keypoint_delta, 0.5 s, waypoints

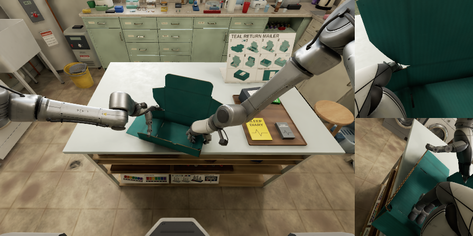R 104 611 368, 14 99 4, -94 12 33, 38, tips 15 26 134, 24 78 135, 7 82 135, -11 77 131. L -95 604 456, 44 84 -32, -22 -24 -95, 104, tips 6 40 114, 24 -143 112, 7 -143 113, -11 -143 109. Base. Head 0 50. Camera 1452, 0 77 64, 100 0 0

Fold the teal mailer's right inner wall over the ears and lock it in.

R508514498498498501516499495t500505500i500496500m500496500r500497500 L499508498502506506503496508t501485511i500500500m500501500r500500500 B500500500
